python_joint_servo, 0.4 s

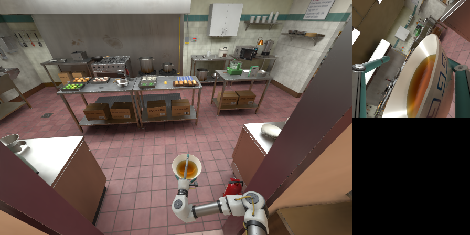R joints 85 31 -116 117 -14 -101 -66, 692 -83 162, 98 -19 -5, -5 1 -100, 140, tips 0 -76 199, 66 38 199, -66 39 199. Torso joints 323. Base. Head 0 36. Camera 116 -7 984, 81 0 -59, 0 -100 0
arm.servo_j([1.485, 0.536, -2.026, 2.038, -0.239, -1.764, -1.153])
arm.gripper.move(0.140)
arm.move_thumb(0.000, -0.076, 0.199)
arm.move_index(0.066, 0.038, 0.199)
arm.move_middle(-0.066, 0.039, 0.199)
torso.move(0.323)
base.move(0.000, 0.000, 0.000)
head.move(0.000, 0.630)

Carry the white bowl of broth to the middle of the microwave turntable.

arm.servo_j([1.487, 0.537, -2.022, 2.043, -0.233, -1.765, -1.156])
arm.gripper.move(0.125)
arm.move_thumb(0.000, -0.077, 0.199)
arm.move_index(0.060, 0.034, 0.201)
arm.move_middle(-0.061, 0.034, 0.201)
base.move(0.014, 0.005, -0.005)
